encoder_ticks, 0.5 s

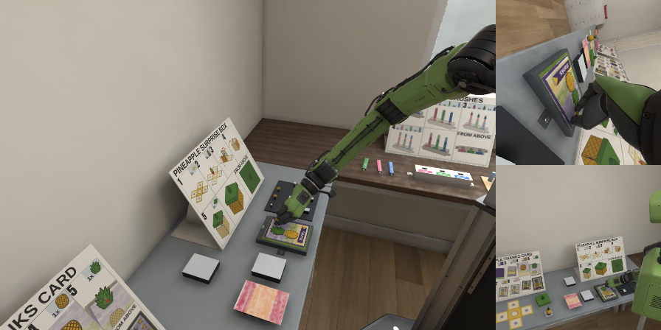R joints -37 48 84 10 -7, 321 -477 37, 48 -46 -74, 73 68 5, 3, tips 15 34 125, 16 60 126, 7 44 66, -10 42 59. Torso joints 783. Camera 745 150 728, -38 -76 -53, -89 45 -2
1632,2594,2999,2159,1964,3,15,34,125,16,60,126,7,44,66,-10,42,59,783

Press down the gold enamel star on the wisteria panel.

1633,2594,3000,2159,1964,9,15,30,124,15,65,125,7,42,70,-10,40,64,783
